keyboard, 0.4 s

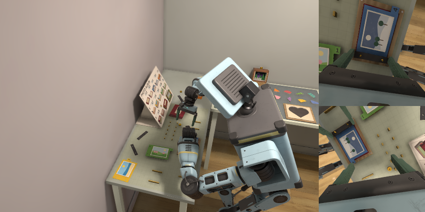R 172 1109 1260, -18 94 -29, -86 0 51, 107. L 180 1186 1074, 7 96 28, 97 0 -26, 99. Base. Camera 1222, 0 61 79, 100 0 0

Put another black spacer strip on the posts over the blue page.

L> f8 x3
